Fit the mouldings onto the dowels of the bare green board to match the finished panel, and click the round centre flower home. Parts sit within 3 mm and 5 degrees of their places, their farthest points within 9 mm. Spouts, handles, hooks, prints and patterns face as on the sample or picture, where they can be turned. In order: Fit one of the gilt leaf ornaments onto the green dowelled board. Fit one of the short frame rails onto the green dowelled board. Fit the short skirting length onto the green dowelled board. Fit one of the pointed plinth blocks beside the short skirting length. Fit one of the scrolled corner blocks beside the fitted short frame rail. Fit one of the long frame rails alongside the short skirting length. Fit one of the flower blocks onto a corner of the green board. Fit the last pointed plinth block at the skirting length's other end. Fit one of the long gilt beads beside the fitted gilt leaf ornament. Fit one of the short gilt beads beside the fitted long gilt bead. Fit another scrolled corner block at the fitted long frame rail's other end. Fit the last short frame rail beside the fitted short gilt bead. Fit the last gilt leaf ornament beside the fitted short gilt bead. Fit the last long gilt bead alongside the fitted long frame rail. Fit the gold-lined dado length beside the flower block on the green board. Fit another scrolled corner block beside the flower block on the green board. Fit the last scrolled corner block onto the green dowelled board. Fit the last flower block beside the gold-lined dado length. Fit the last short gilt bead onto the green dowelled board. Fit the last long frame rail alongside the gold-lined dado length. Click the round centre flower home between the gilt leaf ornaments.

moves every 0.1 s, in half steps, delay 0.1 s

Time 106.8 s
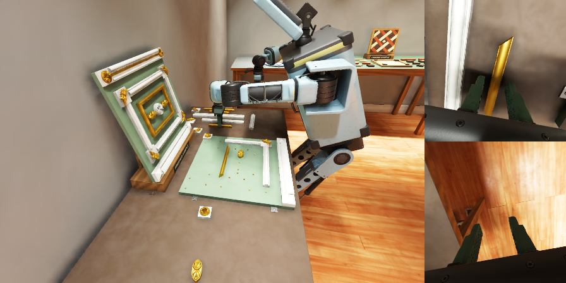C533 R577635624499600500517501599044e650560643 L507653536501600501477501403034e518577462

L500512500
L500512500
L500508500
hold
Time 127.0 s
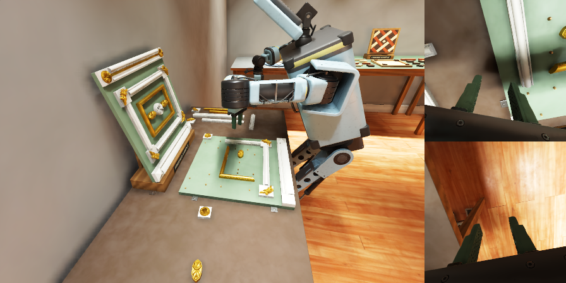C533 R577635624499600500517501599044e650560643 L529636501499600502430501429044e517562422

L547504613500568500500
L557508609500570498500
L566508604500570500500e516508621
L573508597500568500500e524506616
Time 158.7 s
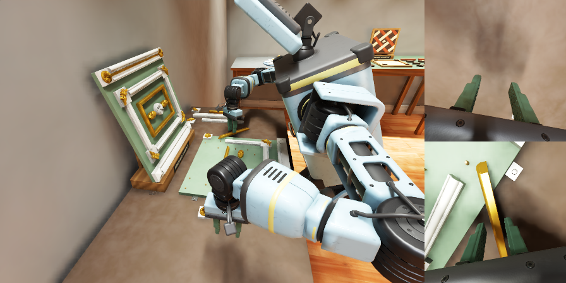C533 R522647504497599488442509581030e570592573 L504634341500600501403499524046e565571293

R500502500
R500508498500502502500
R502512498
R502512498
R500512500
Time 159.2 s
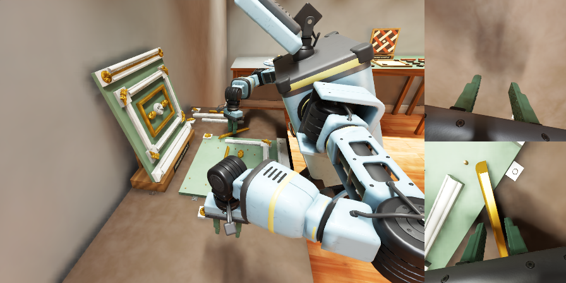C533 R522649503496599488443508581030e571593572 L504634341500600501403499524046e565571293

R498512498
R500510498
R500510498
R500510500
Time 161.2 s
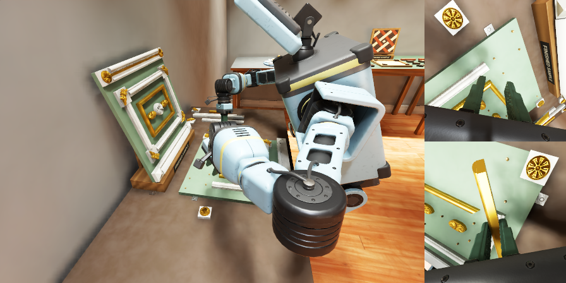C533 R509632484498592461469536588015e559592567 L495623400482589541454455577032e532566304

R447476376454548488500e463540452 L522488618521546519500
R461480388458542489500e474538457 L526490618519546522500
R471484405462536491500e483538462 L531490613519544522500
R482490428471528494500 L534492600519540518500
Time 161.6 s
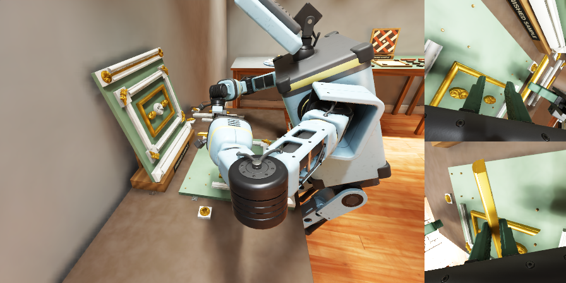C533 R499627458490576436502565576015e550601556 L500620426486579559490439579032e516566315

R491494451481518496500 L531494583514534514500
R497498474490510497500 L524496561511526511500e467504543
R499500492 L518496542507516509500
L509498521505508505500
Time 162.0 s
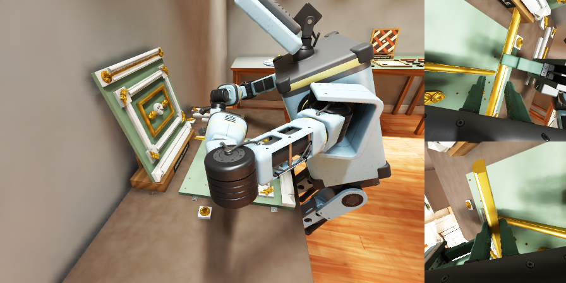C533 R497626449484568428513574566015e549606551 L506619442493572569514432572032e506568327

hold
hold
hold
L499508508
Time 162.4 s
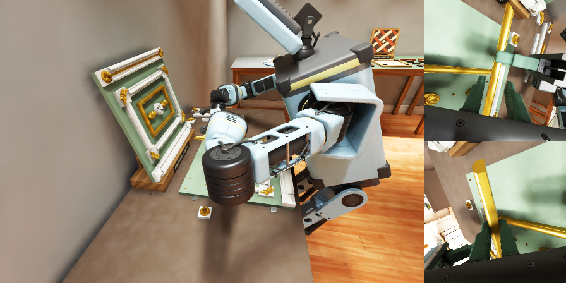C533 R497626449484568428513574567015e549606551 L507618444494571570517431571032e505568329

L498516516498500498500
L497520521
L497520521
L498520518
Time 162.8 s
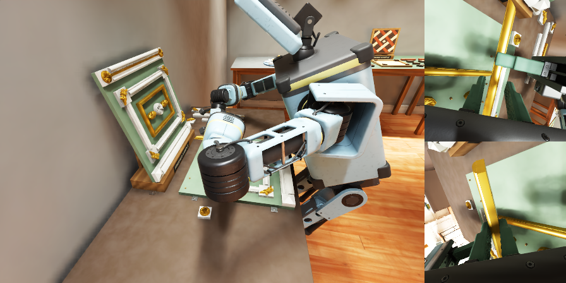C533 R497626449484568428513574567015e549606551 L507622448494572570516432571032e502570333

L500516516
L500512512
L497508508
hold
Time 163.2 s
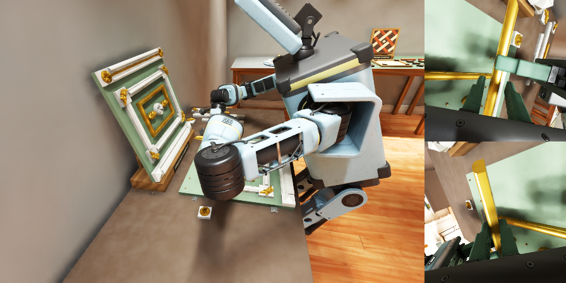C533 R497626449484568428513574567015e549606551 L506625451494572570516432571032e500573337

hold
L502500500500500500476
hold
L500500500
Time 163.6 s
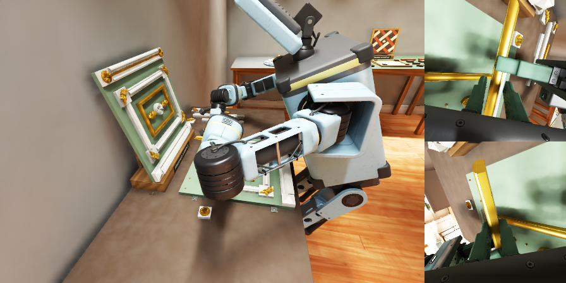C533 R497626449484568428513574567015e549606551 L506625451494572570516432571021e500573337

hold
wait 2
R502500500500500500521
hold
hold
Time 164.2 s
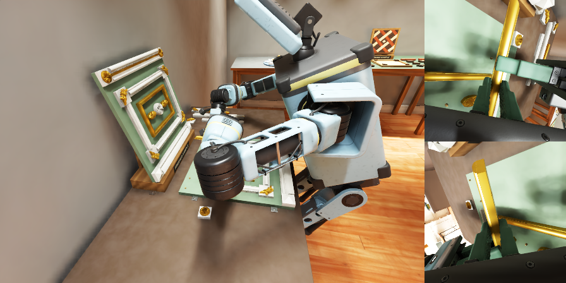C533 R497626449484568428513574567015e549606551 L506625451494572569516432571015e500573337

hold
hold
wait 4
R499498504
R501490510
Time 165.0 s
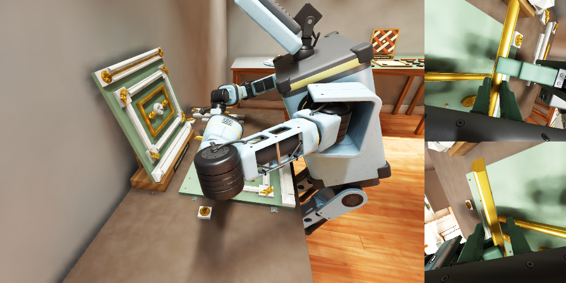C533 R498626449484568428513574567036e549606551 L506625451494572570516432571015e500573337

R505480520
R508478529
R509480537500498500500
R512488543502496500500 L504502501498496498500
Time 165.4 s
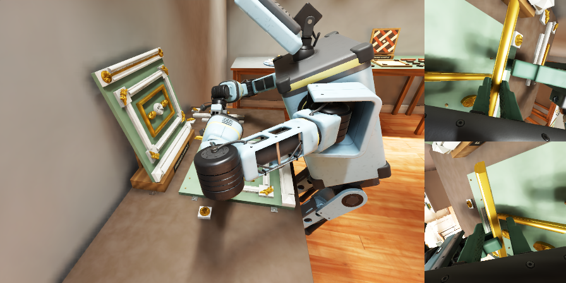C533 R499622454484568428513573567036e551604554 L506625451494572570516432571015e500573337

R515494550502494500500 L508504503494486497500
R518500558504488499500 L519506504487474494500
R523502568506482499500 L529510504482464488500
R528502575508478499500 L539512505478452487500e470510579
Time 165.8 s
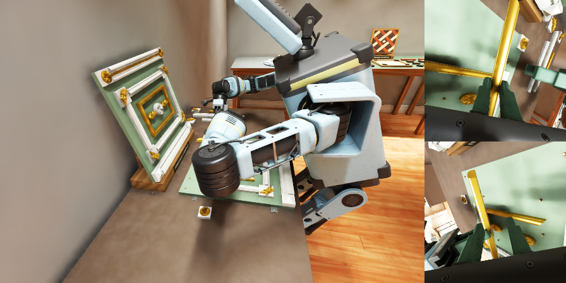C533 R502621466489570429508572569036e557602561 L509626452488577563503437577015e498575341

R530504577508474499500 L547514502474442485500e468506605
R532502576510470499500 L552516497471436482500e471508619
R534504576512466498500 L555520491469436480500
R536504574514464500500 L556520484469436482500
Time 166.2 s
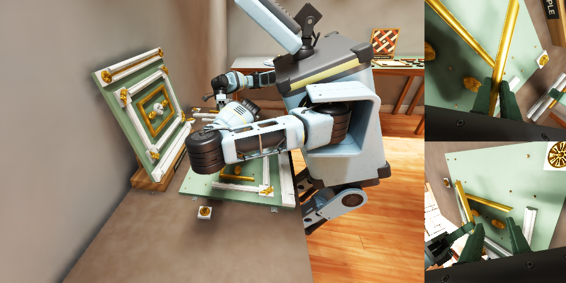C533 R509622483503575434493566575036e564597568 L520630451477590538461456581015e492577361

R538504574514460502500e519474518 L558518480469434482500
R538506576515458504500e516474516 L559520474469434482500e506506592
R538508576515456504500e516480514 L559520470469436482500e506488576
R542510575515452506500e516484512 L554522469471440482500e506482558
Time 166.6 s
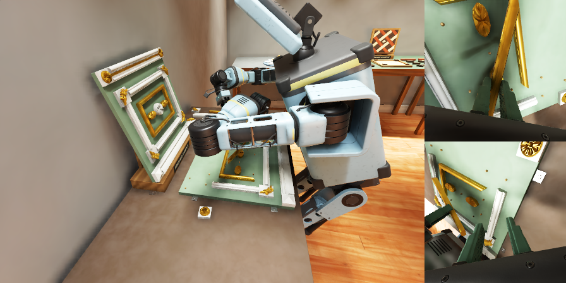C533 R516623500520582446469558576036e569592572 L532634446479598505422481559015e492580384

R542510575515450508500e518482514 L546524470476446483500e507498537
R542510575515448510500 L537526473480458487500e507518519
R542510575516446512500 L528528480487468490500
R542512573514444514500 L517528488491480495500
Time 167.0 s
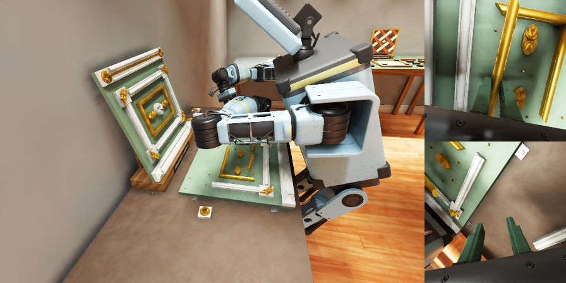C533 R525625517531589465439546564036e573588575 L542640440493598482404499529015e493580393

R544514573514440514500 L507528495
R544514573512438517500 L502520500
R544512571509436519500 L500510500
R544512571507436521500
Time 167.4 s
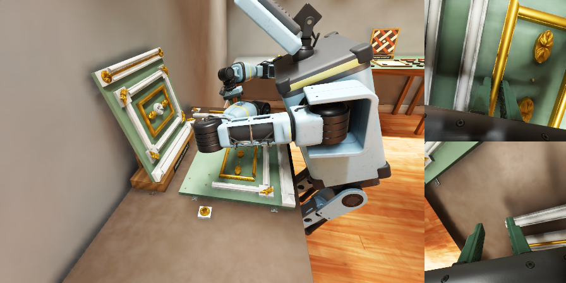C533 R533628531531594486414534538036e582585579 L543644439496598479403500523015e494585394

R543514569505432522500
R543516567501430524500
R543516563497430525500
R540512557495432523500
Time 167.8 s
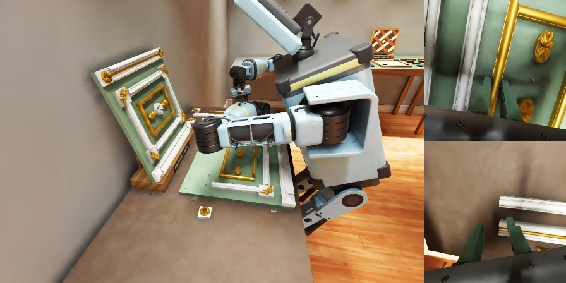C533 R543631546518598501402518491036e601576582 L543645439496598479403500523015e494585394

R537510550494438519500
R529510538494450515500
R522508525495462511500
R512504517497476506500
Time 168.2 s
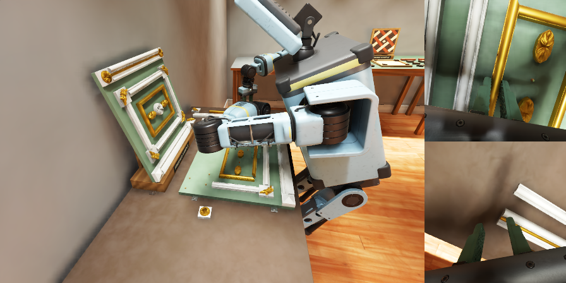C533 R550634556502600501414503449036e621562580 L543645439496598479403500523015e494585394

hold
hold
hold
L500502500
L500506500
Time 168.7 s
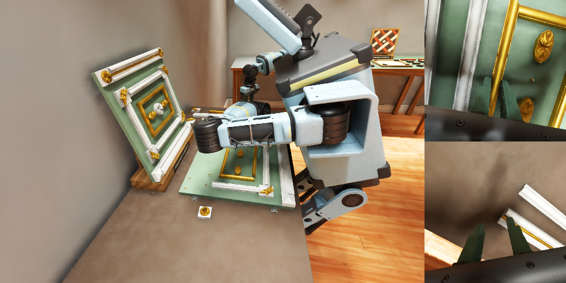C533 R552635558499600500420500440036e624558579 L543645439495598479403500523015e494585394

L500510500500500498500
L500512500
L498512500
L498510500
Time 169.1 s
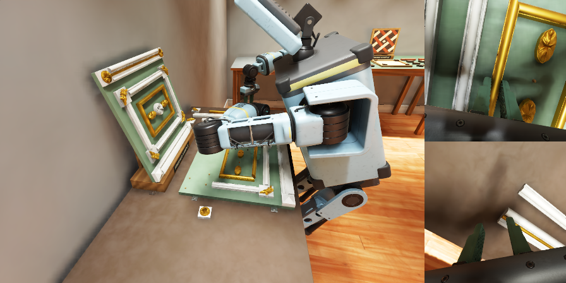C533 R552634558499600500420500440036e624558579 L543647439496598479403501523015e494586393

L496506501
L496506501
L498508500
L500510500
